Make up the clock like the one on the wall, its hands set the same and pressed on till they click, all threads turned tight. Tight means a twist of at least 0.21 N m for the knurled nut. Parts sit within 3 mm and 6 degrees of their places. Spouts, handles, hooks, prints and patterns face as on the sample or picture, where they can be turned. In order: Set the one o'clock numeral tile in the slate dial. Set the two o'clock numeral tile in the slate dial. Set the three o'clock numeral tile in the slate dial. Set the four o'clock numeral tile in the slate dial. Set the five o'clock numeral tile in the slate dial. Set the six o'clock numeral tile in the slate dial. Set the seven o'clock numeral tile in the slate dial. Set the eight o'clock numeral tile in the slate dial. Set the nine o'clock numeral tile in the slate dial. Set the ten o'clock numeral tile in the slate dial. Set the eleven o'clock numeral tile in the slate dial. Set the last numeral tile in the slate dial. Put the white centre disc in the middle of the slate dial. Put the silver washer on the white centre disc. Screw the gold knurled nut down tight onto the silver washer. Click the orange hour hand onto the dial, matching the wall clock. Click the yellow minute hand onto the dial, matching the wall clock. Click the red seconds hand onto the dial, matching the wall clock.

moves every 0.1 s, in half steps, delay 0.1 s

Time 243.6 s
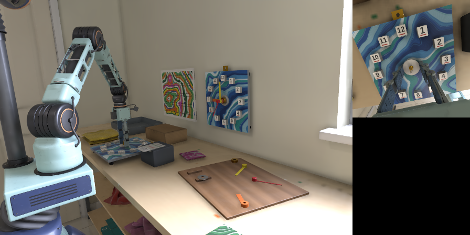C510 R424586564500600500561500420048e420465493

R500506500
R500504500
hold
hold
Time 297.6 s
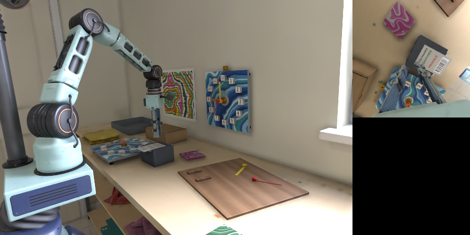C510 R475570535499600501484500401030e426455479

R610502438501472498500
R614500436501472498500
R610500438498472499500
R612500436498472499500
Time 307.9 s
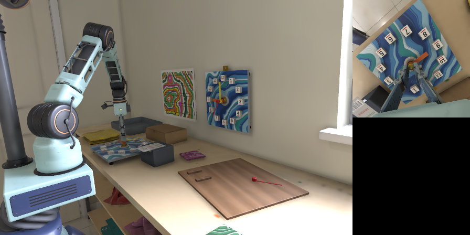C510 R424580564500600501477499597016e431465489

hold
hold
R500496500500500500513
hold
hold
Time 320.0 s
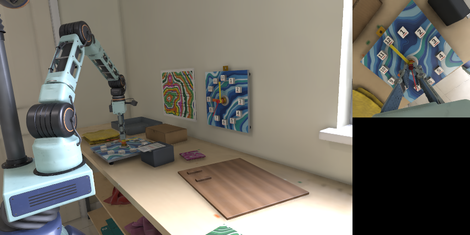C510 R424577564500600501511501401014e410462491

R500518500
R500500500
R500496500
hold
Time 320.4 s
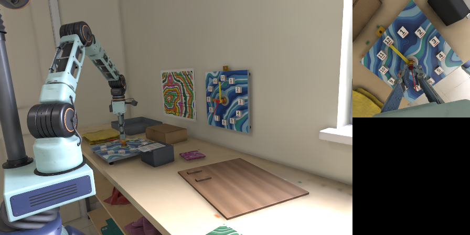C510 R424577564500600500511500401014e410462491

hold
hold
R500494500
R500490500
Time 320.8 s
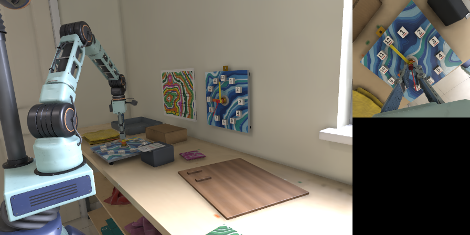C510 R424577564500600500511500401014e410461491

R500486500
R500486500
R500488500
R500494500
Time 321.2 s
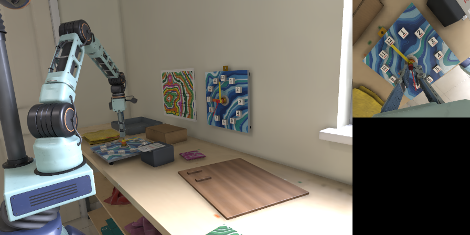C510 R424574564500600500511500401014e410460489

R500498500
hold
R500500500
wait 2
R500506500500492500500
R500512500500488500500
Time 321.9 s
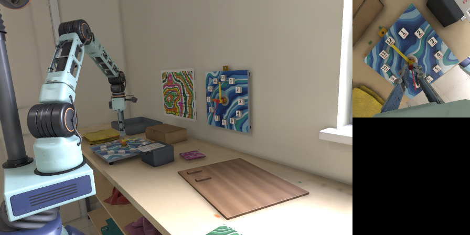C510 R424573564500600500511500401014e410460489

R500512500500492500500
R500508500500496500500
R498504499
R498504499
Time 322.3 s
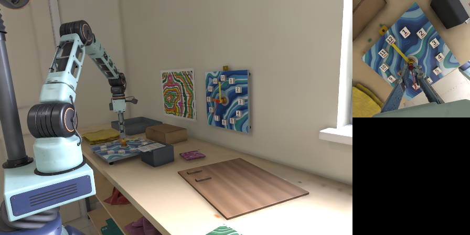C510 R424575564500600500517500402014e410461490

R497504500
R497504500
R499502502
R502502501
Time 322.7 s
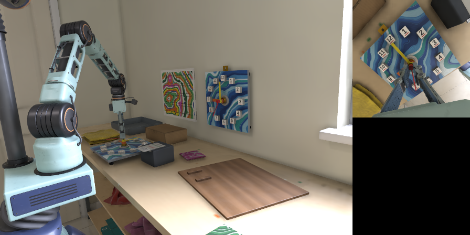C510 R424576564500600500518500402014e410461490

R503502500
R503502497
R503500500
R503502500
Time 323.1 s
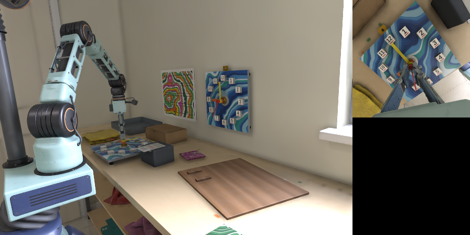C510 R424577564500600500518500402014e410461490

R502504501
R500508500
hold
hold
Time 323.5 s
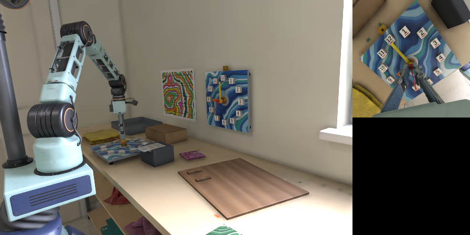C510 R424577564500600500518500402014e410462491

hold
hold
R500502500500500500512
hold
hold
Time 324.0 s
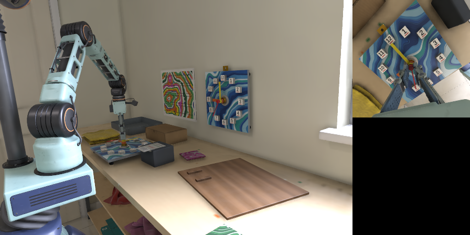C510 R424578564500600500518500402021e410461491

hold
R500494500
R500484500
R500480500
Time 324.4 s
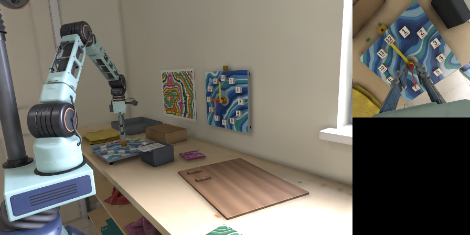C510 R424577564500600500518500402026e410461491

R500482500
R500490500
hold
hold
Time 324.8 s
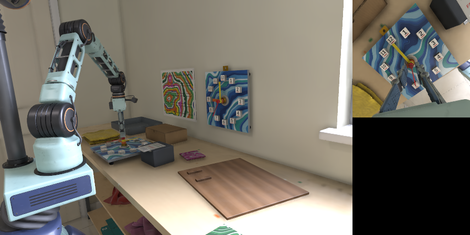C510 R424574564500600500518500402026e410460489

R500500500500500500481
hold
hold
hold
hold
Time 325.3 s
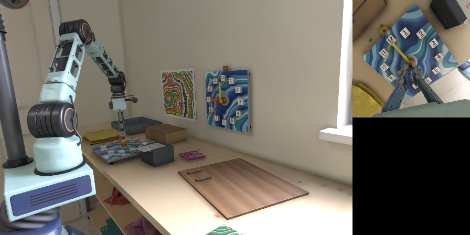C510 R424574564500600500518500402007e410460489

R500506500
R500512500
R500522500
R500530500
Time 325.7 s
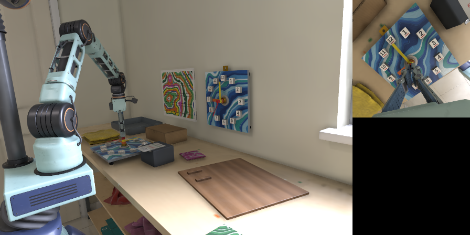C510 R424575564500600500518500402004e410461490

R501536498
R501542498
hold
R501538498
